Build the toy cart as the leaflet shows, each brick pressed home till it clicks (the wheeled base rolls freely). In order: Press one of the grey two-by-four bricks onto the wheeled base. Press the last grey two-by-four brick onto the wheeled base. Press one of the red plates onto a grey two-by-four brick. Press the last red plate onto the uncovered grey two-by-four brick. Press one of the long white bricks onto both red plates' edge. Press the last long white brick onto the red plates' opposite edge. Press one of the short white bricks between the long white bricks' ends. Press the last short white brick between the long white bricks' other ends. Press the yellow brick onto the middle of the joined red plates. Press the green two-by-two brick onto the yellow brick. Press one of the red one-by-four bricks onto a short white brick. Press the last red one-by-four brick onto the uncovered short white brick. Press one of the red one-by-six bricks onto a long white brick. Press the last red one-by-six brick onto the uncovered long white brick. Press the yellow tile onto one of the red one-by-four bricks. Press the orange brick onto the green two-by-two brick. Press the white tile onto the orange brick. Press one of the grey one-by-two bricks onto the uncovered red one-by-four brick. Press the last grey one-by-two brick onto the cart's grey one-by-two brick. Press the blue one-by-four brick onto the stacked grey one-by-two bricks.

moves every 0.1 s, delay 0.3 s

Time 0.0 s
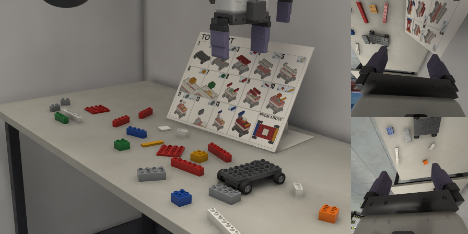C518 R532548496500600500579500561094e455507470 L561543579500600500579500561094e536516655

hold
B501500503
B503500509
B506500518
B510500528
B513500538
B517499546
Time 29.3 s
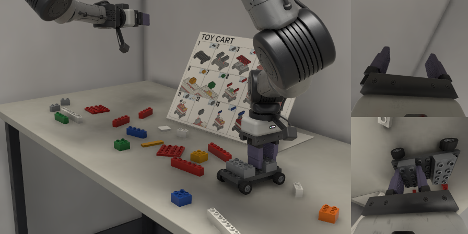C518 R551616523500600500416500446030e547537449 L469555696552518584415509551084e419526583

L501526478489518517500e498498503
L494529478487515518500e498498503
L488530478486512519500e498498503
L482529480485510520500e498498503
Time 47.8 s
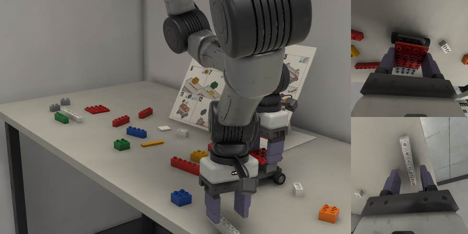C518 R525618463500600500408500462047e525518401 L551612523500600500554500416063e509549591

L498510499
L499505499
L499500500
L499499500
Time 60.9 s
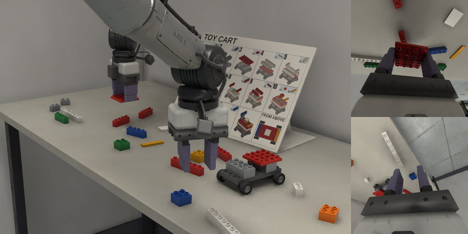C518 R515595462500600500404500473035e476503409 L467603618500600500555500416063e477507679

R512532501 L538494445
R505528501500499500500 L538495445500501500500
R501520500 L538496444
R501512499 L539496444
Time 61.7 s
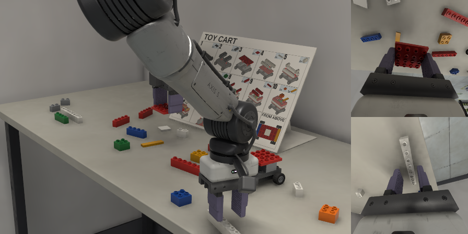C518 R525618462500600500407500462035e484515420 L501598569500600500554500416063e488538645

R500500500 L539501444
L539502444500501500500
L538505445
L537508447
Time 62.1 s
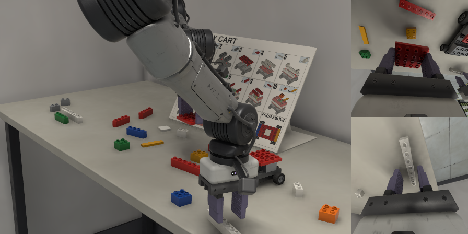C518 R525618463500600500407500462035e484515420 L515598548500600501554501416063e497544627

L531512455
L524516465
L513517482
L504515495
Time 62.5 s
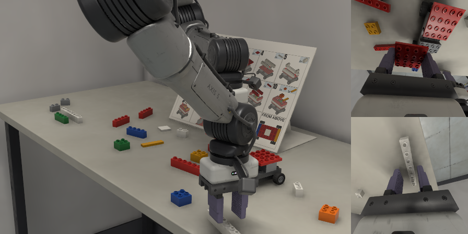C518 R525618462500600500407500463035e484515420 L533601522499600501553501416063e511545597

L499509501
L499503501
hold
hold
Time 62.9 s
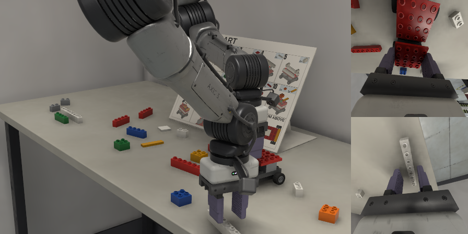C518 R525618463500600500407500463035e484515420 L538608515500600501554501416063e513544590

hold
hold
R499503499500499500500 L499504500
R498506498 L498508500499499499500
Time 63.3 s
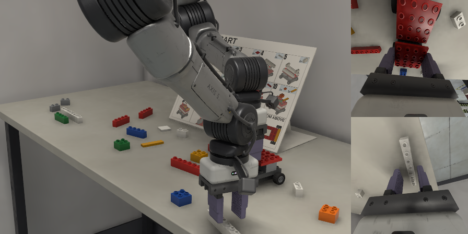C518 R525618463500600500407500463035e484515420 L538608515500600501554501416063e513544590

R498507499 L498508500
R499507500 L499507501
R500506500 L501506500
R500506500 L501506500
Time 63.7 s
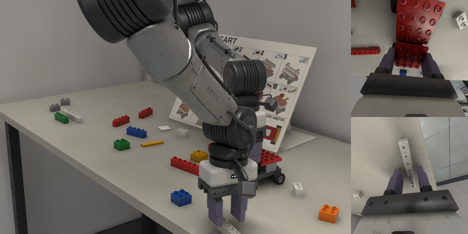C518 R525619462500600500408500462035e484515421 L538610515500600500554500416063e512544590

R500505500 L500510500
R500505500 L500514500
R500504499 L500514501
R500503499 L500511501
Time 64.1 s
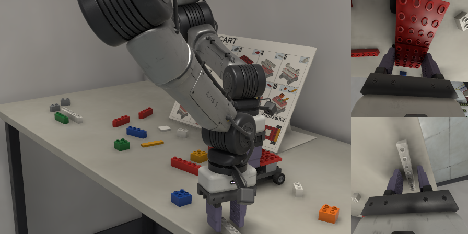C518 R525622462500600500408500462035e485516422 L538612515500600500554500416063e512544589

R500502499e504500500 L500504501
R500502499 L500500501
L500499501
hold
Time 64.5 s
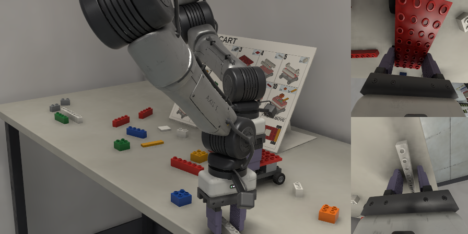C518 R525624462500600500408500462035e485517423 L538613515500600500554500416063e512544589

L500499500
hold
hold
hold
hold
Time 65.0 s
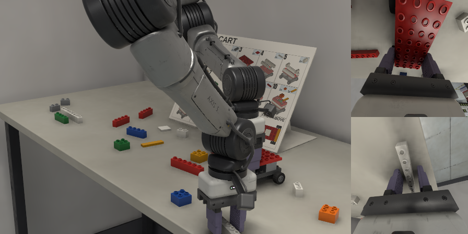C518 R525624462500600500408500462035e486517423 L538613515501600500554499416063e512544589

L501499499
hold
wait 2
R500500501500500500464 L500500500500500500517
hold
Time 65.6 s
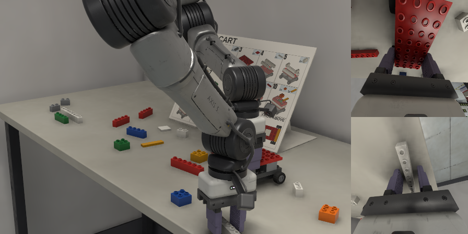C518 R525624462500600500408500462035e486517423 L538613515500600500554499416063e512544589

R500500500
hold
hold
hold
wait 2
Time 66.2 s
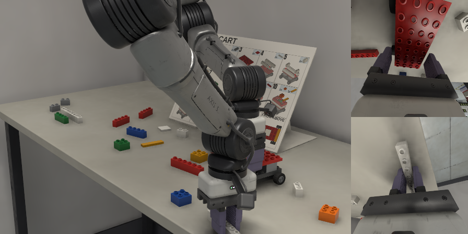C518 R525624462500600500408500462015e486517423 L538613515500600500554499416080e512544589

R500499500 L500498501
R500493500 L499491501
R501485502500502500500 L496484505
R504477507500508500500 L483481518500503500500
R506472514500515500500 L469481533500506500500
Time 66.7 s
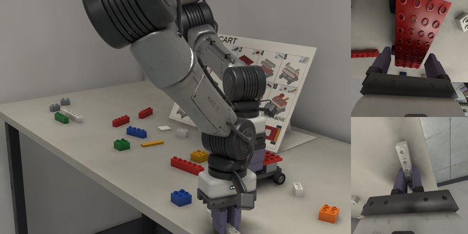C518 R525624462500600500408500462014e486517422 L538612515501600500554499416080e512544590

R508474521500520500500 L460486544501511500500e479505549
R509479524500522500500 L456491547501515501500
R511483525500523500500 L455494547500518501500
R512485526500523500500 L455496547500519500500
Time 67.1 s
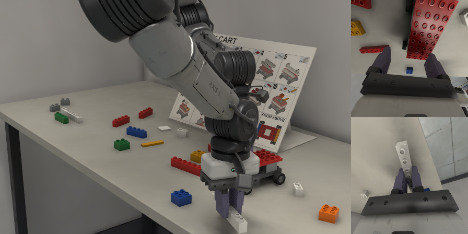C518 R527613466500600500403500477014e485514420 L529604524501600499549499413080e507546606

R512487527501523500500 L455497548500519500500
R512489527500523500500 L455498547500519501500
R512490528500522500500 L456499547501519501500
R513491529500522500500 L456500547501519500500
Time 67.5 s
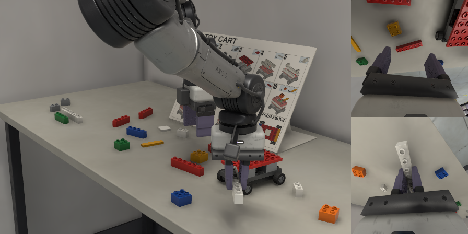C518 R531607476500600500400500507014e485517423 L512601542501600499528499404080e502545623

R513492528500523500500 L456501547500519500500
R512493529500523500500 L456501547500519500500
R512495529500523500500 L456501547500518500500
R513496529500523500500 L455502547500518501500
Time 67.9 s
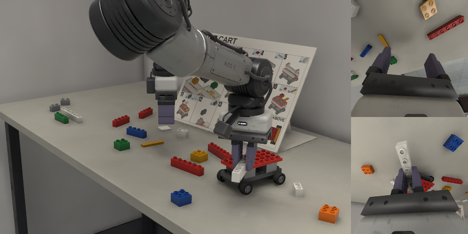C518 R537602489500600500410500544014e489525432 L491600565500600500496500400080e497536647

R514498531500522500500e510513527 L456503547500519501500
R514500532500521500500e511513529 L457504546500519500500
R514506529500515500500 L457504546501518500500
R510513525500507500500 L456505546501518500500
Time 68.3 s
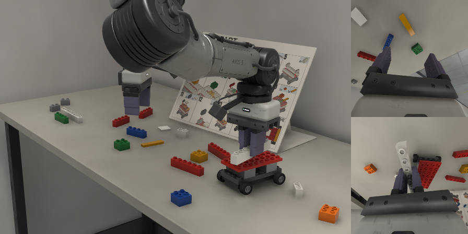C518 R542599500500600500428500569014e491530441 L474601583500600500471500404080e494530658

R506514514500503499500 L456506546500519500500
R502511504 L456506546500519500500
R500507499 L456507546500518500500
L457509545500516501500
